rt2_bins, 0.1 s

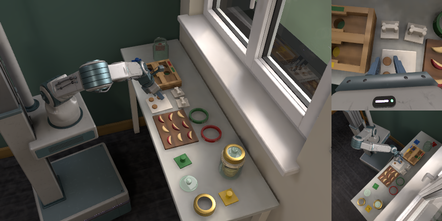R 522 -81 30, 47 2 -88, 5 -100 1, 38. Base. Camera 26 -1118 1079, 32 63 -71, 89 -46 -1

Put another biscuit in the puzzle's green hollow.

0 128 128 128 128 128 128 167 128 128 128
